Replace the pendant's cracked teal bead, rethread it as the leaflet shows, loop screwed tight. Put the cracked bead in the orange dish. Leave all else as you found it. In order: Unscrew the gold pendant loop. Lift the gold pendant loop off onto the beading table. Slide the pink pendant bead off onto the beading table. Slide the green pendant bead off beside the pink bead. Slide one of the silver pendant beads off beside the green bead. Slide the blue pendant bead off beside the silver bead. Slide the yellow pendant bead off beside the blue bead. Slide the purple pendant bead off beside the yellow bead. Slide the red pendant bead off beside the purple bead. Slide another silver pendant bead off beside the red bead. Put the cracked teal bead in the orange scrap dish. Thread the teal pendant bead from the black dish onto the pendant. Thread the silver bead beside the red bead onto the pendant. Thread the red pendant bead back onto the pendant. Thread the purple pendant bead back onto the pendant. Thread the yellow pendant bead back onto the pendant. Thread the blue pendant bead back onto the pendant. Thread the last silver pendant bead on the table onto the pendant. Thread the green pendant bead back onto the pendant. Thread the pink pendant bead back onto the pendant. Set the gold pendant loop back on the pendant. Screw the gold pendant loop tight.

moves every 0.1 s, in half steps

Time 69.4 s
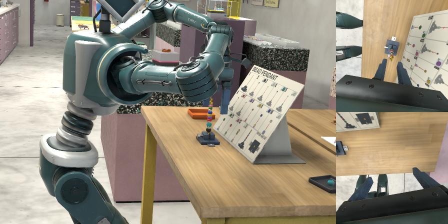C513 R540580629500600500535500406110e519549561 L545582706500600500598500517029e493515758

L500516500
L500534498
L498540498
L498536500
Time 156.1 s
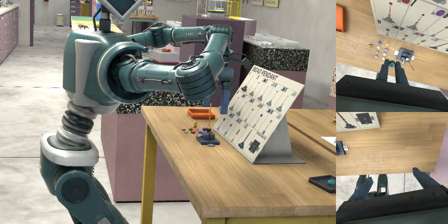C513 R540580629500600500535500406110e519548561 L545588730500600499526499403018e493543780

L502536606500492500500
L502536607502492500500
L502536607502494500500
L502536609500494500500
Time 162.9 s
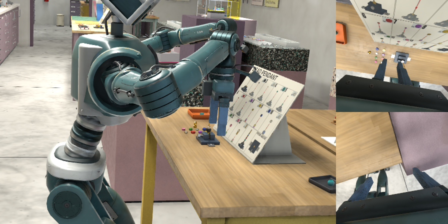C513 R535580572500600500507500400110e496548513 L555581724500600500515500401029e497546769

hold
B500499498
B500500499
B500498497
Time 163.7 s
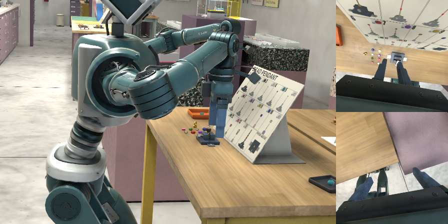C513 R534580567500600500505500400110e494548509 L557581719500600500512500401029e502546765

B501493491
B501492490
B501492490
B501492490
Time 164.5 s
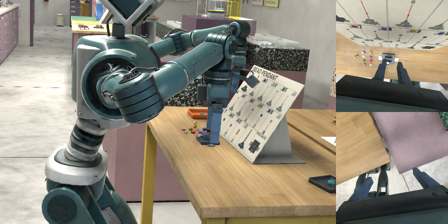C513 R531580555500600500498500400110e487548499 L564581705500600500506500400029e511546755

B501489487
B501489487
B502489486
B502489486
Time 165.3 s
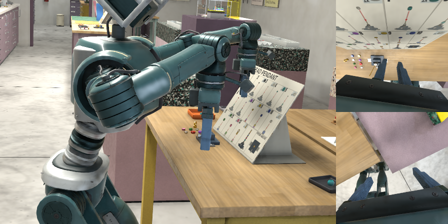C513 R526580540500600500490500400110e477548488 L570581687500600500498500400029e521546741

B502490488
B502491488
B501491489
B501492490
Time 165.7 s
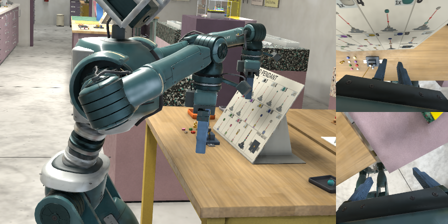C513 R523580534500600500487500401110e473548484 L572581679500600500495500400029e525546735

B501493491
B501493492
B501494493
B501495494
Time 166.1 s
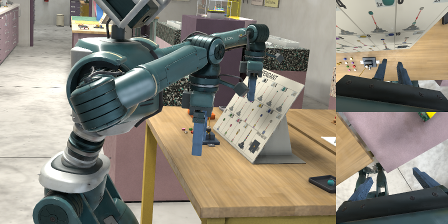C513 R521580530500600500485500401110e470548480 L574581674500600500492500400029e528546730

B501496494
B500497496
B500498497
hold
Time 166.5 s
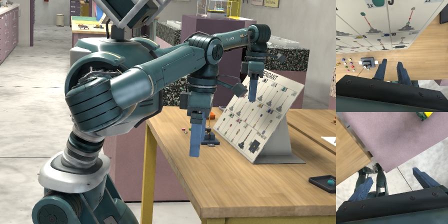C513 R520580528500600500484500401110e468548479 L574581671500600500491500400029e529546728

hold
hold
hold
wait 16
B499500495
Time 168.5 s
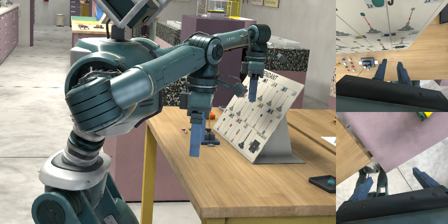C513 R520580528500600500484500401110e468548479 L574581671500600500491500400029e530546728

B497499484
B495498469
B492498456
B490498445
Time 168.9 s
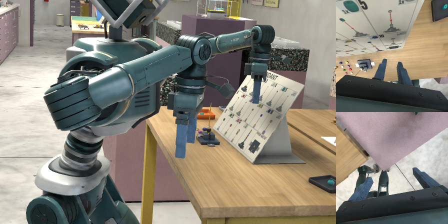C513 R511580523500600500476500403110e455548478 L577581662500600500483500401029e536546722

B488497435
B488496429
B487496423
B486497422
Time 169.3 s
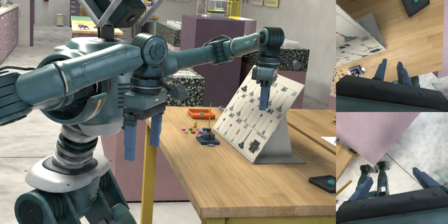C513 R487580514500600500457500410110e423548482 L578581637500600500464500407029e551546703

B486497422
B487497426
B488497431
B489497440
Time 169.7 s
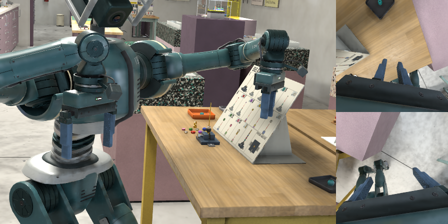C513 R459580510500600500439500421110e389548492 L575581610500600500445500417029e562546681

B491498450
B494498463
B496499476
hold
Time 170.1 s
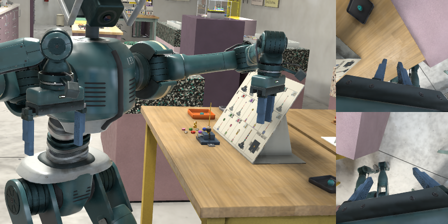C513 R444580511500600500430500429110e372548501 L570581597500600500435500424029e566546669

hold
hold
hold
hold
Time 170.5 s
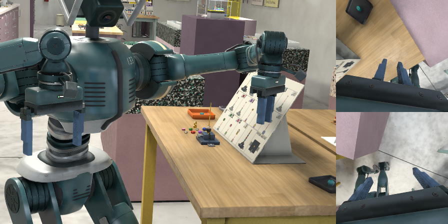C513 R443580511500600500430500429110e372548501 L570581597500600500435500424029e566546669

hold
hold
L519512504500486500500
L543526510500470500500
L570544515500462500500
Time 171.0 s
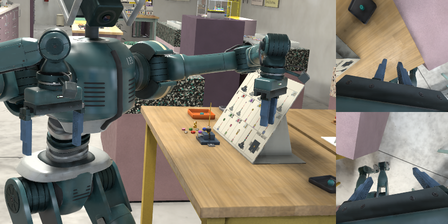C513 R443580511500600500430500429110e372548501 L574583598500600500443500418029e566548669

L588552516500464500500
L597558518500464500500
L600560522500464500500
L600560522500464498500
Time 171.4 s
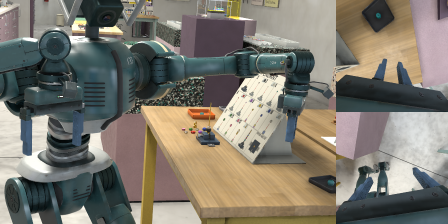C513 R443580511500600500430500429110e372548501 L594595602499600500467500406029e567552670

L601560519500464498500
L601560519500462498500
L601562519500462498500
L597562518500464498500
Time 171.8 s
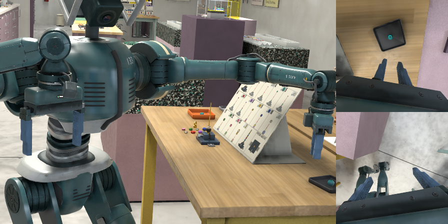C513 R443580511500600500430500429110e372548501 L614608606499600500493500400029e568556665

L587562516500464498500
L559556511500464498500
L527546505500468498500
L508528500500480498500
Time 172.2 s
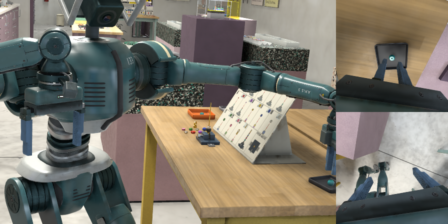C513 R443580511500600500430500429110e372548501 L627619609499600500518500402029e569560657

L504512497500490498500
hold
L500500498500500500500
hold
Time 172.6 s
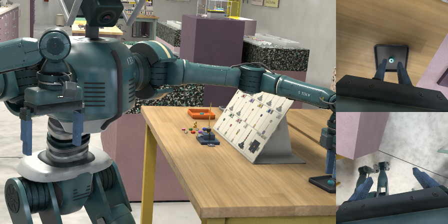C513 R443580511500600500430500429110e372548501 L627621609500600500522500403029e569561656

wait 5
L502500500
hold
hold
hold
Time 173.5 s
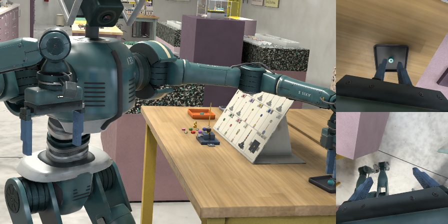C513 R443580511500600500430500429110e372548501 L627621609500600500522500402029e569561656

L500512500
L498526502e500502500
L498532502
L500526502
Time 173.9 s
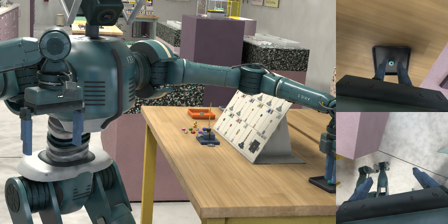C513 R443580511500600500430500429110e372548501 L627626609500600500522500402029e569561656

L500516502
L500506500
hold
L500500500500500500486
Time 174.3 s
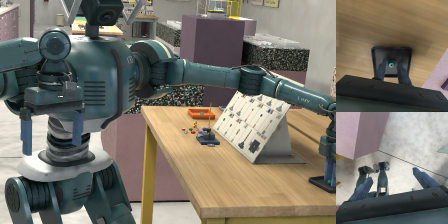C513 R443580511500600500430500429110e372548501 L627627609500600500522500402029e569562655

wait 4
L500500500500500500496
hold
hold
L500478500
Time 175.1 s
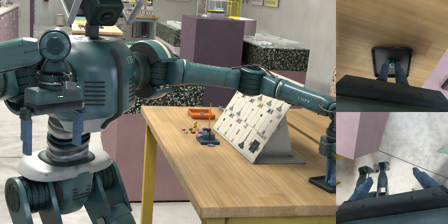C513 R443580511500600500430500429110e372548501 L627627609500600500522500402017e569562655

L495456497
L475438486
L452436472
L434442462
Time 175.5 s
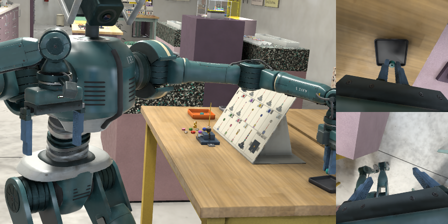C513 R443580511500600500430500429110e372548501 L622616606500600500522500402017e569558659

L420452456
L414456453
L413456451500500502500
L413456451
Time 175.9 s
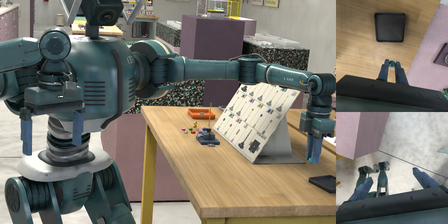C513 R443580511500600500430500429110e372548501 L606606596501600500522500403017e569554662

L413458451
L413456449e502476477
L413456449
L415456451
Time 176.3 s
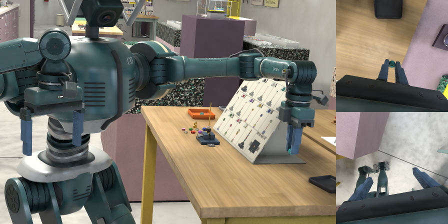C513 R443580511500600500430500429110e372548501 L588597586500600500522500403017e569550658

L416456453
L416456453
L413456451
L418458453
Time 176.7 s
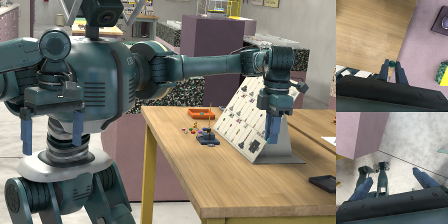C513 R443580511500600500430500429110e372548501 L570588576500600500522500403017e569546650

L422462456
L441470466
L459480477
L479490488
